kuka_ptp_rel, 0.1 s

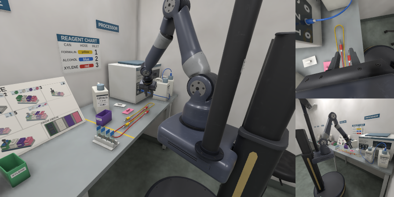R joints 0 36 108 -51 31 105, 474 -89 132, 23 -40 -89, -88 -48 -1, 32. Torso joints 514. Base. Camera -163 557 447, 66 -66 -35, -69 -72 5

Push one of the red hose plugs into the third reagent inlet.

PTP_REL {A1 -3.23, A2 2.04, A3 -0.10, A4 -0.97, A5 1.50, A6 6.32}
